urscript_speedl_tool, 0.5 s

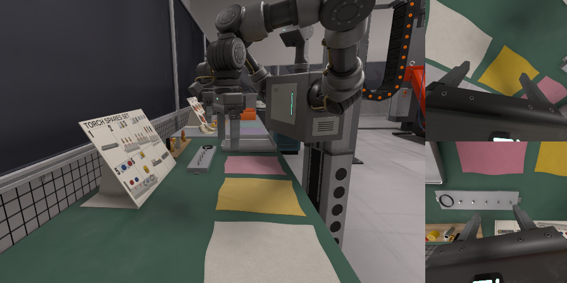R -22 135 1017, 0 100 0, 12 0 -99, 71. L 35 133 583, 0 100 0, -22 0 98, 110. Base. Camera 349, -1 23 97, 100 3 0

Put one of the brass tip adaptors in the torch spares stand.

speedl(in_tool([-0.067, -0.086, 0.039, 0.00, 0.00, 0.64]), a=5) # right
rq_move(196) # right
speedl(in_tool([0.000, 0.000, 0.000, 0.00, 0.00, 0.00]), a=5) # left
rq_move(0) # left
set_base([0.000, 0.000, 0.000])
